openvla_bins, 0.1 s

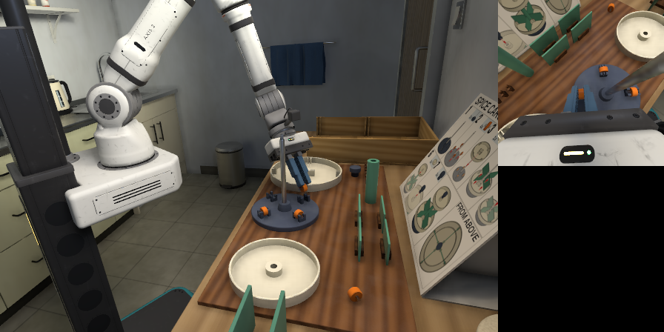R 137 37 792, 35 91 -23, -88 24 -42, 11. Base. Camera 428, -8 -92 -38

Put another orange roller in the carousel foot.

129 130 129 128 128 127 0 128 128 128
